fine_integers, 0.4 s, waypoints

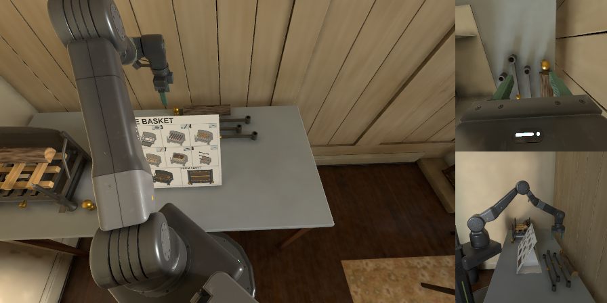R 534 -451 170, 5 5 -100, 65 -76 0, 72. Base. Camera -124 -58 809, 34 -43 -83, -78 -62 0
53435,-45117,16953,-29192,-10821,-912,7226,0,0,0

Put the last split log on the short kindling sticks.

45193,-58666,12522,-29381,-11052,-105,7226,0,16,0
